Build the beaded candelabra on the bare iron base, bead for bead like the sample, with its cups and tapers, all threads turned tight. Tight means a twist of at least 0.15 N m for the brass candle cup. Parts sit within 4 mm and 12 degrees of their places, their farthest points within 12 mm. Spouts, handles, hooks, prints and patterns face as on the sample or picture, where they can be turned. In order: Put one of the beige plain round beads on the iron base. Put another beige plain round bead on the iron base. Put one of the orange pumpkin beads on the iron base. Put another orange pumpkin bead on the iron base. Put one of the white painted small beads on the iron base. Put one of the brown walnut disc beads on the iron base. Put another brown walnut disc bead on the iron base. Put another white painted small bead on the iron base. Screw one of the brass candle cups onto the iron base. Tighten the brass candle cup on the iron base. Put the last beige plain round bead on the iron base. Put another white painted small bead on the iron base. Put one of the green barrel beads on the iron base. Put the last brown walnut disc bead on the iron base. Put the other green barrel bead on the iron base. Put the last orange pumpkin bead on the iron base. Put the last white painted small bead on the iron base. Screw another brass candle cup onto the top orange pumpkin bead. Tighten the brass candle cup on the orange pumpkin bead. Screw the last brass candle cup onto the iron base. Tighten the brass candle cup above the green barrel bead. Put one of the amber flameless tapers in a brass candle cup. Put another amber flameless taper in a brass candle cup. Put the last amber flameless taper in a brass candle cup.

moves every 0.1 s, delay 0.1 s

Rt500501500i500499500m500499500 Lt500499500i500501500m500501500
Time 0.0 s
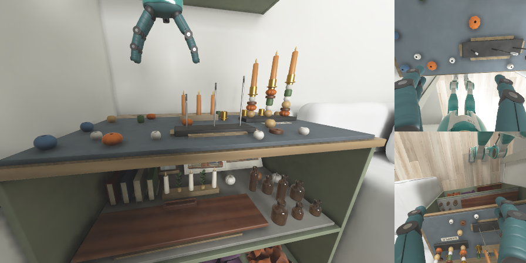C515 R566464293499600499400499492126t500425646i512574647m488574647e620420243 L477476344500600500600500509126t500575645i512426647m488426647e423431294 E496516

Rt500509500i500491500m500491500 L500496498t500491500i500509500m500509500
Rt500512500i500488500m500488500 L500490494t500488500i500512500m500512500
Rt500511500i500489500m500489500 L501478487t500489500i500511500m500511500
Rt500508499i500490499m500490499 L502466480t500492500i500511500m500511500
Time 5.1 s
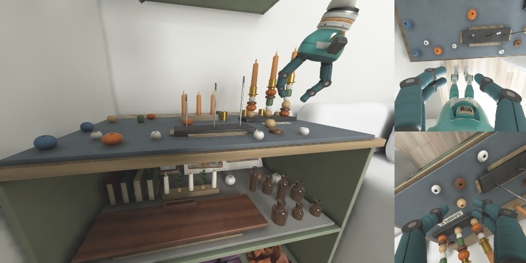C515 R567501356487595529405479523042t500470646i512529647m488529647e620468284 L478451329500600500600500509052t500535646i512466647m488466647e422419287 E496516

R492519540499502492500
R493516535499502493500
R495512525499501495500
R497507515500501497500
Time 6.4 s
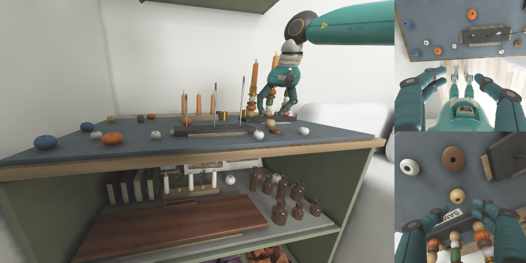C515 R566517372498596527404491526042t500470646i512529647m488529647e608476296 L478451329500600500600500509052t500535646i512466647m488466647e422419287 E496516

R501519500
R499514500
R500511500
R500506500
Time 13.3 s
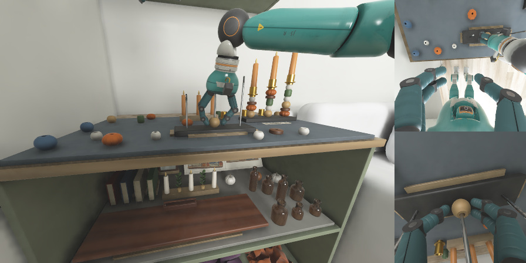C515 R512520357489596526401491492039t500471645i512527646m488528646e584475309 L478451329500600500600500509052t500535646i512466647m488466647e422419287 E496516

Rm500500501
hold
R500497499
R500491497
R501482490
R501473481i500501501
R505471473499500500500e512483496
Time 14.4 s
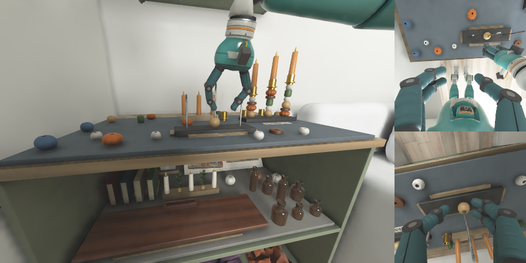C515 R520505340491597523401492494040t500471645i512528647m488528647e596467304 L478451329500600500600500509052t500535646i512466647m488466647e422419287 E496516

R544500471493504498500
R544501471493504497500
R544501471492504497500
R544502471492504498500
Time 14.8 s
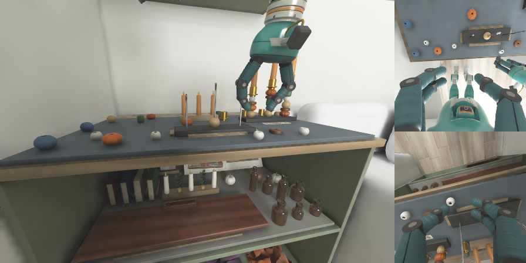C515 R539505328495599514400495500040t500471645i512528647m488528647e612464293 L478451329500600500600500509052t500535646i512466647m488466647e422419287 E496516

R544502471493504498500
R542502472493503498500
R540503474493503498500
R532503479495503498500
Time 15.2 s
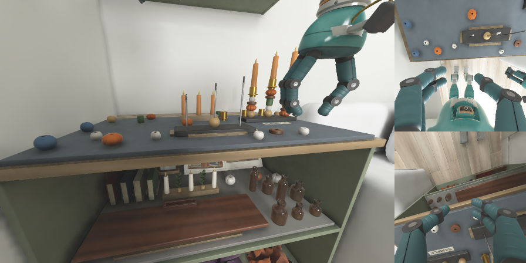C515 R557505315498600504400498506040t500471645i512528647m488528647e625458276 L478451329500600500600500509052t500535646i512466647m488466647e422419287 E496516

R522502486496502498500
R511501493
R504500498
hold
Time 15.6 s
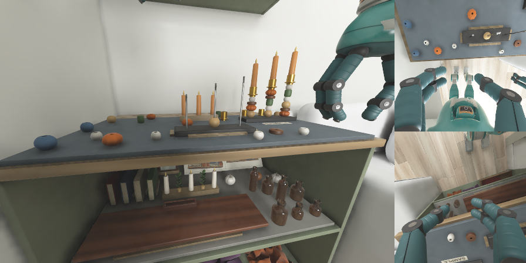C515 R566506310500600500400500508040t500471645i512528647m488528647e628455270 L478451329500600500600500509052t500535646i512466647m488466647e422419287 E496516

hold
B500499501
B501497503
B502493505
B503490508
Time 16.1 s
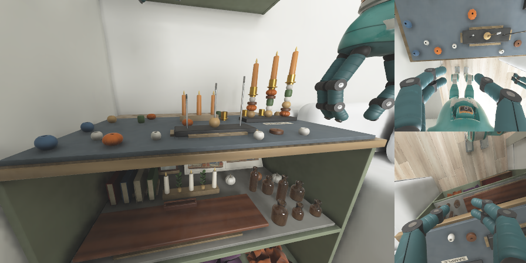C515 R566506310500600500400500508040t500471645i512528647m488528647e629455270 L478451329500600500600500509052t500535646i512466647m488466647e422419287 E496516

B504486512
B505483515
B506479517
B506477519
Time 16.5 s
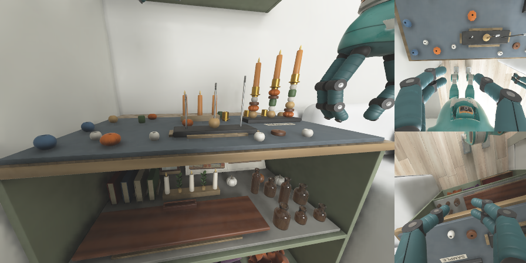C515 R566506310500600500400500508040t500471645i512528647m488528647e629455271 L478451329500600500600500509052t500535646i512466647m488466647e423419287 E496516

R501501500 B507474522
B508471524
B509469526
B510467527
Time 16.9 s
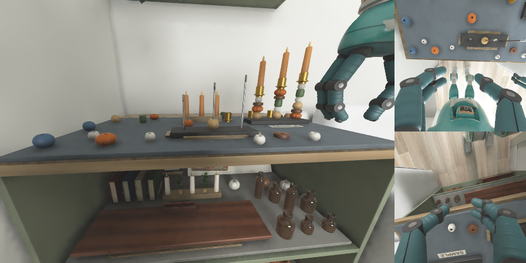C515 R566506310500600500400500508040t500471645i512528647m488528647e629455272 L478451329500600500600500509052t500535646i512466647m488466647e423419287 E496516

B511465529
B511464530
B511463531
B512462532
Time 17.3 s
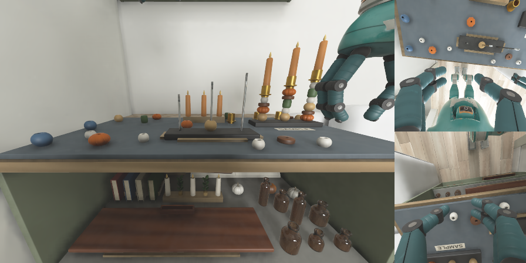C515 R566506310500600500400500508040t500471645i512528647m488528647e629455272 L478451329500600500600500509052t500535646i512466647m488466647e423419287 E496516

B512461533
B512461533
B511461532
B511462532
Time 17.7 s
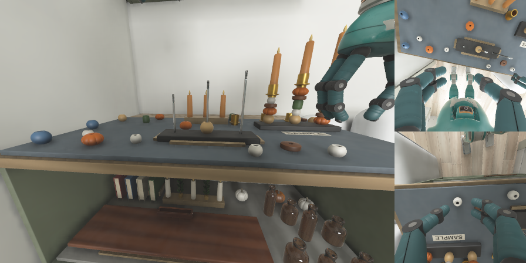C515 R566506310500600500400500508040t500471645i512528647m488528647e630455272 L478451329500600500600500509052t500535646i512466647m488466647e423419287 E496516

B511463532
B511464531
B511465529
B510467528
